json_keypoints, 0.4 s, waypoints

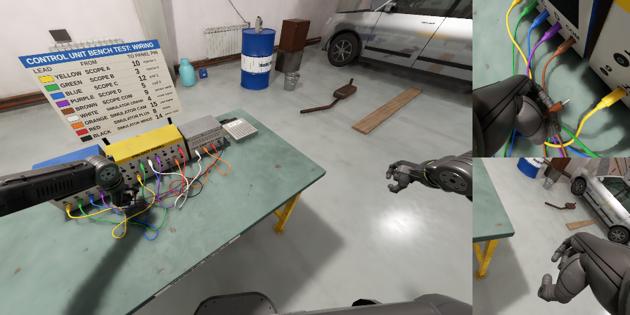R 383 -493 187, 3 4 -100, 87 -50 0, 13, tips 14 21 90, 14 58 92, 5 36 62, -8 34 55, -17 33 50. L 507 352 36, 34 -47 -82, 40 -71 57, 0, tips 14 -30 90, 16 -47 92, 5 -38 53, -8 -36 47, -19 -35 42. Base. Head -5 46. Camera 133 -7 605, 69 -6 -72, -9 -100 0
{"right": {"points": [379.5, -498.0, 307.2, 368.3, -484.4, 187.3, 397.1, -500.9, 187.4], "thumb": [13.8, 21.3, 90.5], "index": [14.1, 58.2, 91.5], "middle": [4.7, 36.2, 61.8], "ring": [-8.0, 33.6, 55.1], "little": [-17.5, 32.7, 50.3]}, "left": {"points": [465.9, 407.9, 133.9, 510.8, 344.8, 41.7, 502.7, 359.0, 30.2], "thumb": [13.7, -29.6, 89.5], "index": [15.6, -46.7, 92.0], "middle": [5.4, -37.6, 52.9], "ring": [-8.2, -35.8, 47.0], "little": [-18.5, -34.9, 42.4]}, "base": [0.0, 0.0, 0.000], "head": [-0.088, 0.804]}

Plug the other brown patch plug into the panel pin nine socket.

{"right": {"points": [379.8, -498.3, 306.5, 368.7, -484.3, 186.7, 397.6, -501.0, 186.7], "thumb": [12.4, 21.1, 89.9], "index": [14.1, 58.3, 91.5], "middle": [4.7, 36.2, 62.0], "little": [-17.6, 33.1, 49.8]}, "left": {"points": [485.6, 419.4, 134.2, 532.4, 358.2, 41.7, 523.6, 372.0, 30.2], "thumb": [17.9, -51.5, 75.4], "index": [20.7, -24.7, 74.7], "middle": [5.4, -37.6, 52.8], "ring": [-8.4, -34.2, 47.6], "little": [-18.2, -34.9, 42.9]}, "base": [-0.1, -0.1, 0.000], "head": [-0.085, 0.804]}
